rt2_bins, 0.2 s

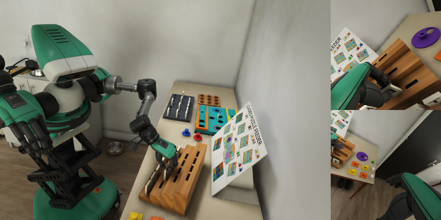R 438 -348 366, 0 0 -100, 100 0 0, 96, tips 15 -12 123, 21 106 124, 4 106 125, -13 107 122, -28 104 102. L 661 15 101, 7 12 -99, -98 -19 -9, 3, tips 15 -37 124, 24 -55 126, 7 -56 125, -10 -43 56, -22 -42 51. Base. Camera 972 -601 755, -42 77 -48, 86 51 7

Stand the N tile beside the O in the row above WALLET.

0 128 128 128 128 128 128 0 128 128 128 128 128 128 128 128 128 128 128 128 128 128 128 128 128 123 128 128 128 255 128 128 128 128 128 128 128 128 128 128 128 128 128 128 128 128 128 128
